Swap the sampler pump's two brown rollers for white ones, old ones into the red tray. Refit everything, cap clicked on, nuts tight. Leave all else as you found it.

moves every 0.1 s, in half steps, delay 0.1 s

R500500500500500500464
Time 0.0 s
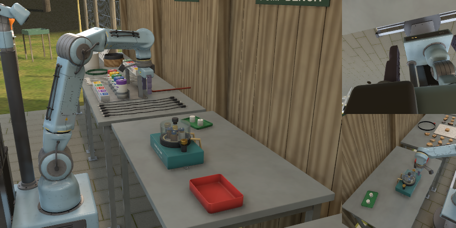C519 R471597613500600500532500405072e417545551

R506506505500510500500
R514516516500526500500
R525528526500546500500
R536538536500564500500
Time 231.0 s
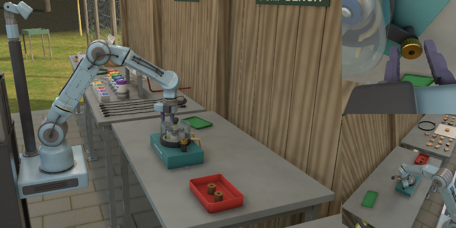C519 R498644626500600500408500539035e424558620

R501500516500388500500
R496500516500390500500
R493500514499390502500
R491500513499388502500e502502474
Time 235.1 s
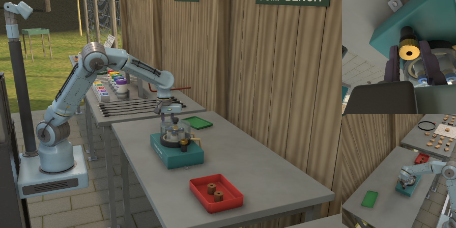C519 R491644629500600500598500481028e424559595

R506500510501608498500
R507500508499606497500
R510500507498608499500
R511500505500610500500
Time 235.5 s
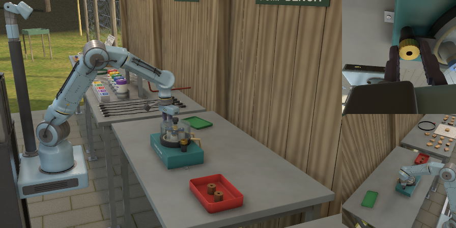C519 R493644631500600501555500416028e423558602

R513498502500612500500
R513498500500612500500e504502522
R513498497500612500500e504502520
R512498495500612500500e502502523
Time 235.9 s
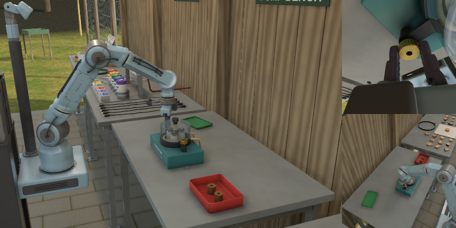C519 R495645632500600500475500403028e424558609

R511498492500612500500e501500525
R508498488500612500500e500500522
R506498487500614500500e498500521
R504498487500612500500e498500521
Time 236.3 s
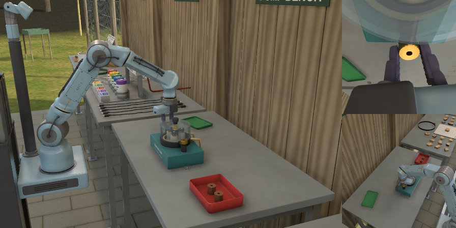C519 R498645630500600500411500455028e425558614

R501498485500612500500e496498521
R498498486500612500500e494496521
R496498487500612500500e492496521
R493498487500612500500
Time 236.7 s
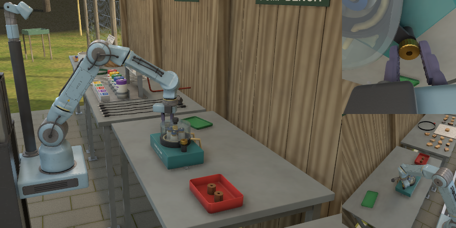C519 R498645627500600500407500537028e424558618

R492498489500602500500
R493498492500580500500
R496498496500552500510
R497498496500524500507
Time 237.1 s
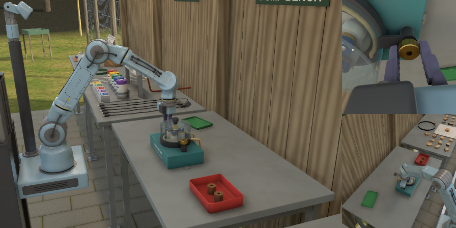C519 R496645625500600500451500587029e422558623

hold
R500500500
hold
hold
R504500500500468500500
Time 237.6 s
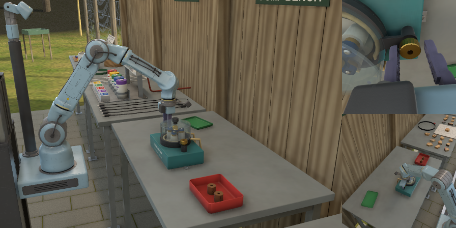C519 R496644625500600500457500590035e422557623

R510500503500436500500
R511500505500412500500
R510502512500396500500
R508500515500388500500e511504474
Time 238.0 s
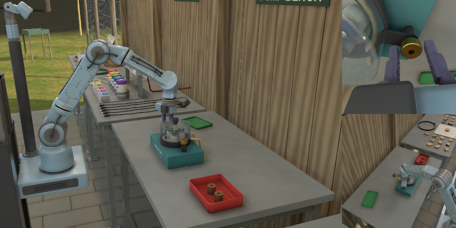C519 R498644625500600500424500565035e423558621

R505500516500388500500e508504475
R501500516500388500500e504502478
R496500516500388500500e504502479
R495500515500388500500e502500479
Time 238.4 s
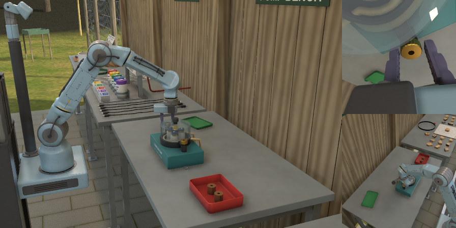C519 R499644629500600500401500487035e425559616

R491500513500388500500e499500479
R487500512500388500500e497498479
R485500508500390500500e496498478
R484500505500388500500e496496476
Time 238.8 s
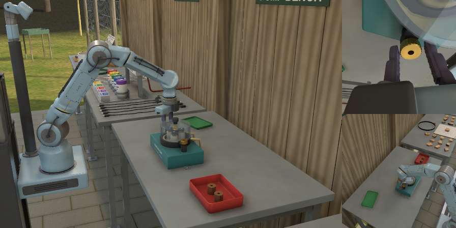C519 R497644632500600500444500417035e425559611

R483502503498388499500e496498473
R485500499500388500500
R484500496500392500500
R486500493500392500500
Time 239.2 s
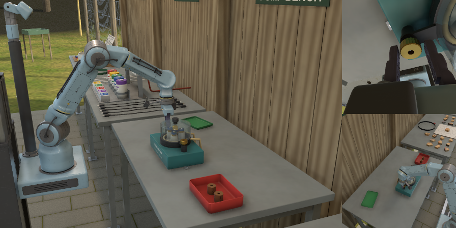C519 R493644632500600500525500403035e424558605

R487500491500392500500
R490502488499394502500
R492500485499392502500
R495500484500392500500e504508462
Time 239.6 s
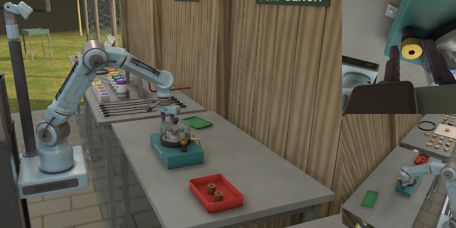C519 R491644630500600500587500451035e423558600

R499500484502394501500e505512458
R504500484502398501500e509514464
R506502487500398500500e510514467
R506500487500398500500
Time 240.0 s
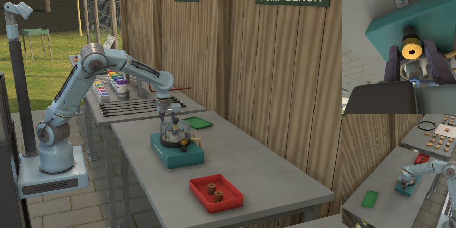C519 R490644627500600501596500529035e424560592

R510500489499404502500
R510500494499424502500
R509502500500450500485
R504500502500476500500
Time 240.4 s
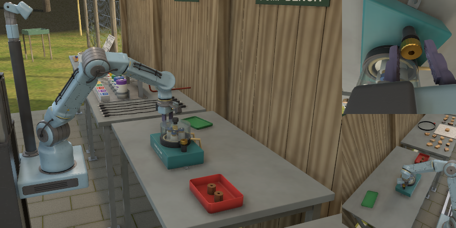C519 R492644625499600500556501583035e426564586

hold
hold
hold
hold
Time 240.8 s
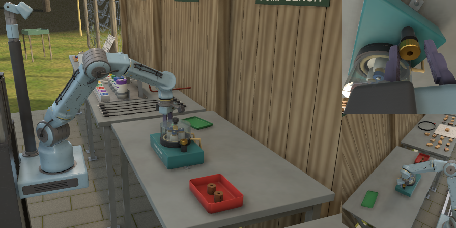C519 R493644625500600500547501588033e427564586

hold
hold
hold
hold
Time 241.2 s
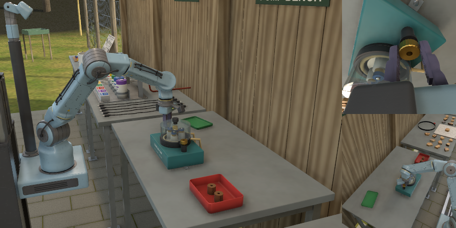C519 R493644625500600500547500588029e427564586

R497500501500530500500
R494500504500564500500
R492500507500586500500
R493500510501596498500e488486523
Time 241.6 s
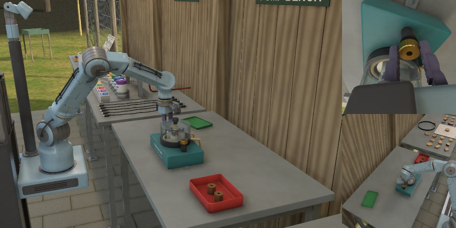C519 R492644626499600500572500570028e426563588

R495500511498602499500e491488527
R497500510498602499500e492488530
R499500511500606500500
R501500512500604500500
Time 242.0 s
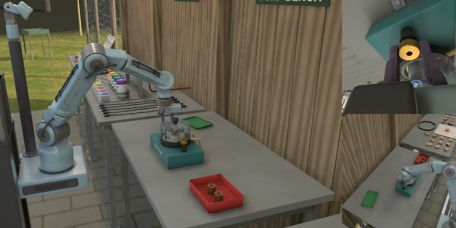C519 R491644628500600501600500500028e424560593

R504500511498606499500
R506500510498608499500
R507500508500608500500
R508500506500608500500
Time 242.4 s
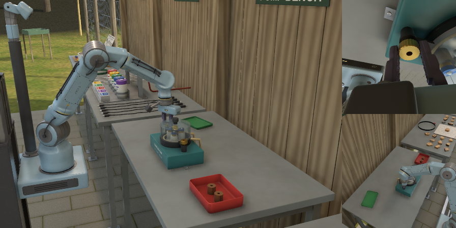C519 R492645631500600501570500428028e424558601

R511498505498608499500e504500524
R511498501500610500500
R512498499500614500500
R511498496500614500500
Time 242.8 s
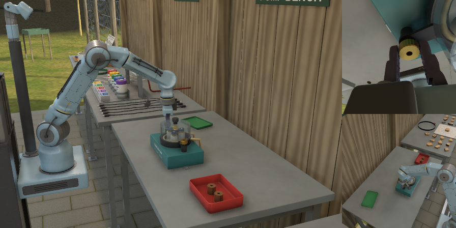C519 R495645632500600501495501400028e424558606

R512498495500612500500
R509498491500612500500
R508498488500612500500
R506498487500612500500
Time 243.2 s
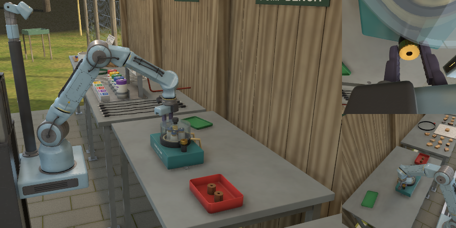C519 R497645630500600500422500437028e425558613

R504498487500612500500
R500498487500612500500e496498516
R498498486500612500500
R496498487500612500500
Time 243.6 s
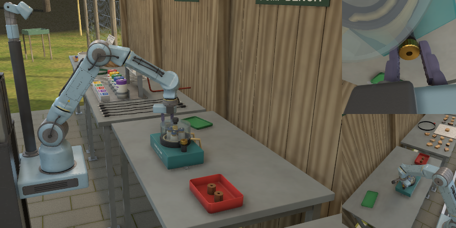C519 R498645628500600500401500517028e424558617

R493498487500612500500
R492498489500604500500
R493498492500578500500
R496498496500552500510
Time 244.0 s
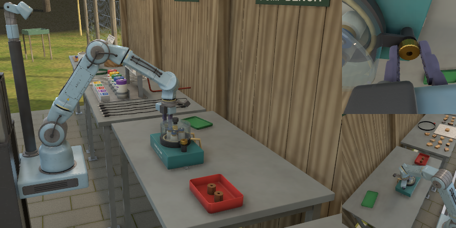C519 R496645625500600500442500582028e423558622

R499498497500524500507
hold
R499500502500500500500
hold
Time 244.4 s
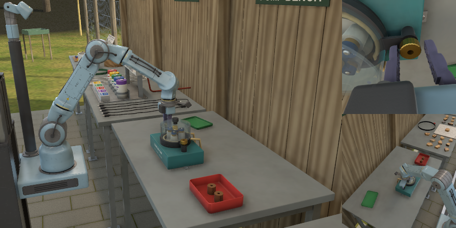C519 R496645625500600500457500590035e422557624

hold
hold
R504500500500468500500
R511500501500434500500
R513500504500410500500e513506475
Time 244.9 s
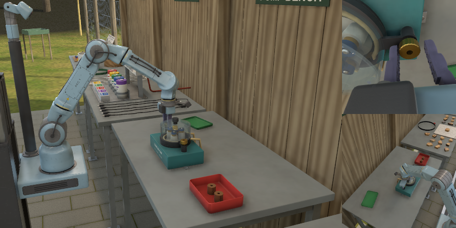C519 R496645625500600500449500586035e422557623

R510500512500396500500e512504472
R506500514500390500500e510504476
R505500516500386500500e508504479
R501500516500388500500e505504480
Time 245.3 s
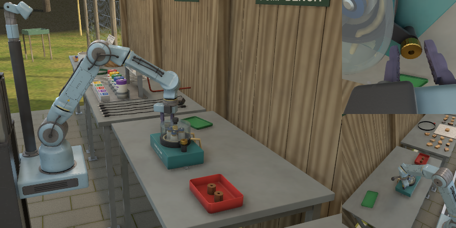C519 R499645627500600500404500529035e424558618

R496500516498388499500e504502479
R492500516498388499500
R490500515499386502500
R487500512499386502500
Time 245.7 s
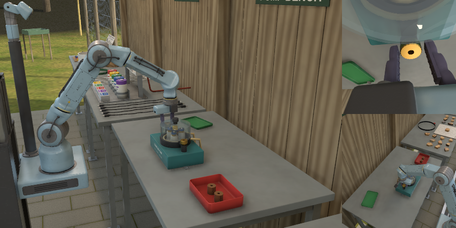C519 R498645630501600500415501447035e425559614

R487502509500388500500
R484500505500388500500
R484500501500388500500e497498470
R483500498500388500500e497498465
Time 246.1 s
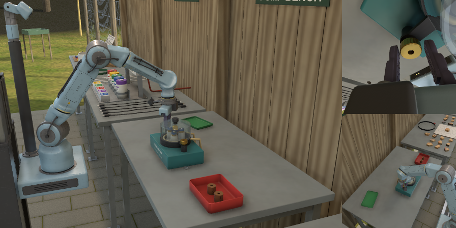C519 R495645633500600500483500401035e424558609

R485502495500390500500
R486500493499392502500
R487500489499394502500
R490500488500396500500
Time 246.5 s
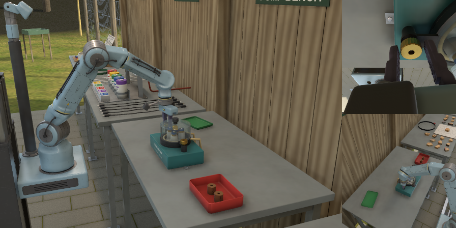C519 R492645632500600500562500422035e423558602

R493502487500394500500
R495502484500392500500e504510462
R499500484501394503500
R502498483501396503500
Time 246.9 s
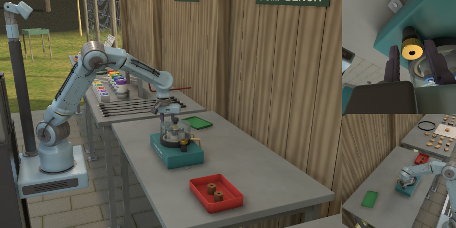C519 R490645629500600500599500490035e423559596

R506500487500398500500
R508500488500398500500
R510502489500404500500
R510502494502426501500e513518475
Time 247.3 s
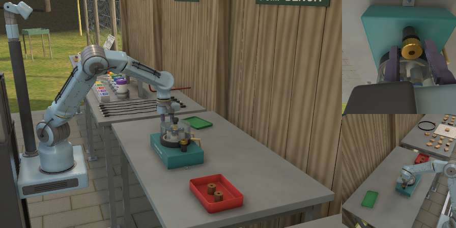C519 R491644626500600500578500563035e425562589

R507500499502452501485e513514484
R505500503500476500500
hold
R500500500
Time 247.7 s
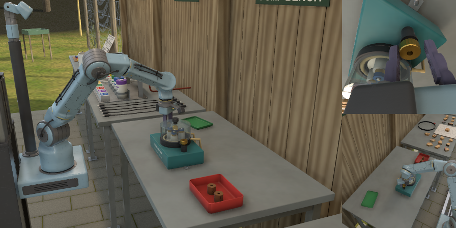C519 R493645625500600500547500588035e427564585

hold
hold
hold
hold
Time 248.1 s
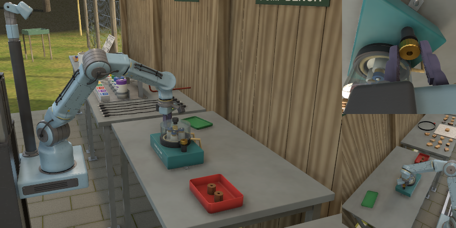C519 R493645625500600500547500588029e427564585

hold
hold
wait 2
R496500503500530500500
R493500505500564500500
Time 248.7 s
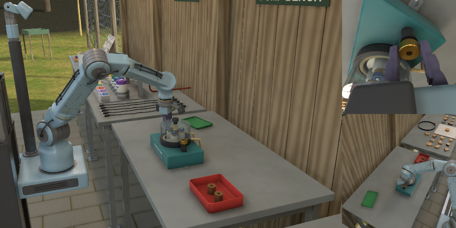C519 R493645625500600500547500588029e427564585

R492500507500586500500
R493500510500596500500e490486524
R495500511498602499500e491488527
R496500512498602499500
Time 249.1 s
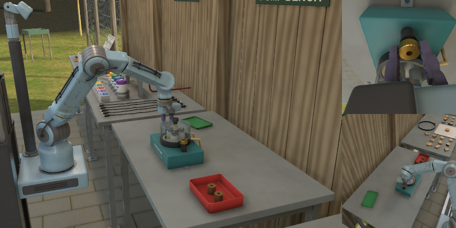C519 R491645627500600501589500546029e425562590

R498500513500602500500
R501500512500604500500
R504500511498608499500
R506500510498608499500
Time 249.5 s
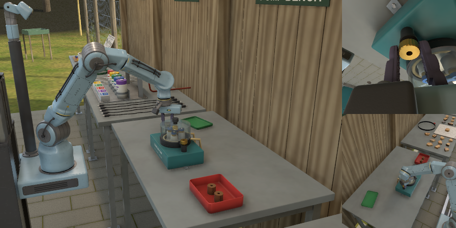C519 R491645629500600501596500471029e424559597

R507500508500608500500
R510500507500606500500e502498523
R511500505500608500500e504500522
R513498502500608500500e503500526
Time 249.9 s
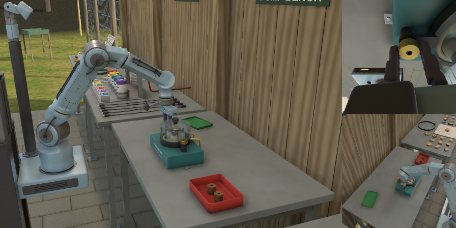C519 R493645631500600501545501411028e424558604

R513498500498612499500e502500528
R513498496498612499490
R513498493500612500500
R512498490500612500500
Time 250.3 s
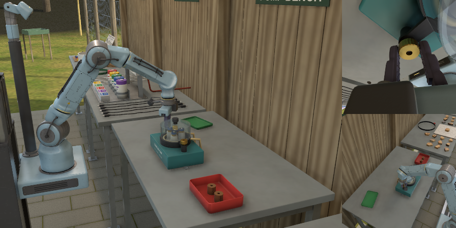C519 R496645632500600500464500407028e425558609

R510498489500612500500
R506498487500612500500
R505498485500612500500
R501498485500610500500
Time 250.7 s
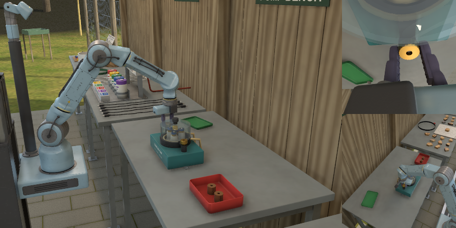C519 R498645630500600500406500465028e425559615

R499498484500612500500e494496517
R496498485500614500500e492496516
R494498486500612500500e491496518
R490498488500602500500
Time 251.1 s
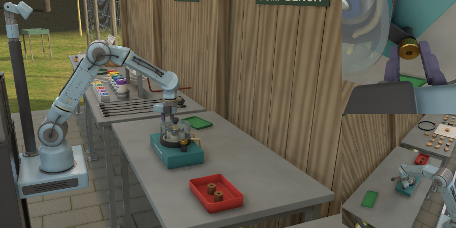C519 R498645627500600500412500547028e424558619

R491498491500580500500
R494498495500550500510
R497498496500524500507
hold
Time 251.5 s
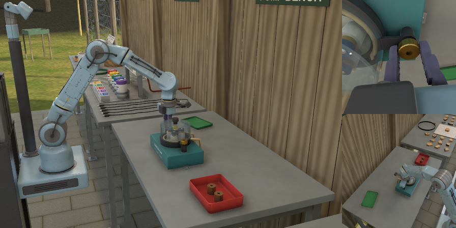C519 R496645625500600500454500589029e422557623

R500500500
hold
hold
R504500500500468500500
R511500501500434500500
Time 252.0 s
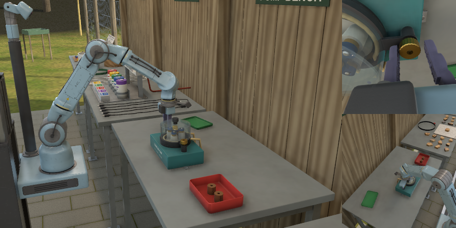C519 R496645625500600500457500590035e422557623

R513500506500412500500
R510500512500396500500
R506500514500388500500
R505500516498388499500e508504475
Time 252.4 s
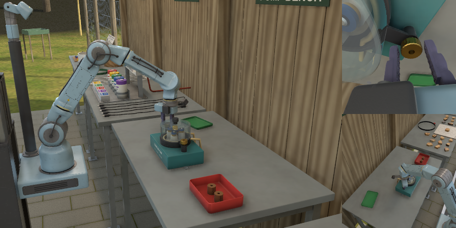C519 R498645626500600500412500548035e424558620

R500500518498386499500
R496500516499388502500
R494500517499390502500
R491502513500388500500
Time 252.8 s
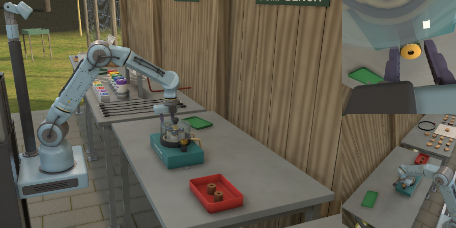C519 R498645630500600500406500466035e425559615

R487500512500386500500
R487500509500388500500e498498472
R484502505500390500500e497498470
R482500500500390500500e496498471
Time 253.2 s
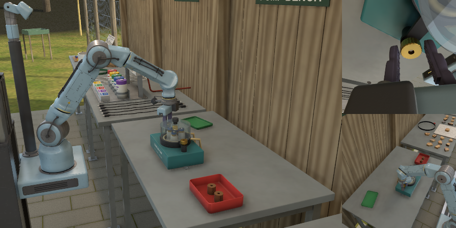C519 R496645632500600500464500407035e425558610

R482500500499388502500e496498473
R484500496499392502500e496500471
R486500493500392500500
R487500489500392500500
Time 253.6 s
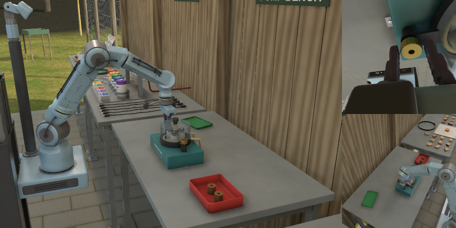C519 R492645632500600500544500410035e424558604

R490500488500392500500
R494502486499394502500
R495502484499394502500
R499500484502396501500e506512461
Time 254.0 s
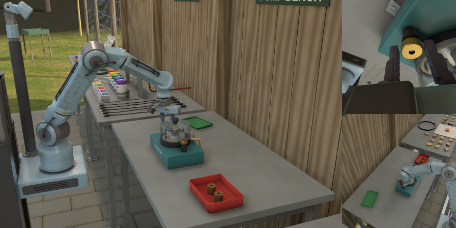C519 R490645630500600500596500470035e423559597

R503500486502396501500e507514459
R505500485500396500500e509516464
R508500488500396500500
R510500489499404502500
